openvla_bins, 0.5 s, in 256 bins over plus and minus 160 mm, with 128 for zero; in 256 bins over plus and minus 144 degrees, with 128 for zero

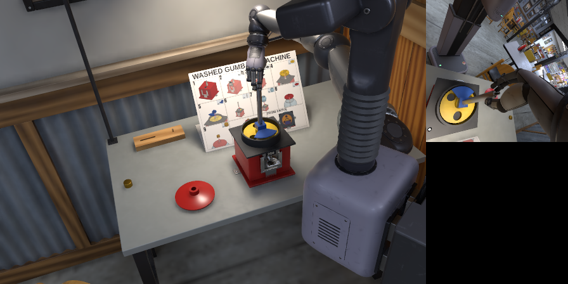R 141 -176 1220, 10 78 62, -31 61 -73, 21, tips 12 22 104, 20 56 105, 5 56 105, -9 34 55. Base. Camera 1715, -11 -78 -61

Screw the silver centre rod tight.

128 128 128 128 130 130 26 128 134 128 128 122 128 128 121 128 128 128 128 128 128 128
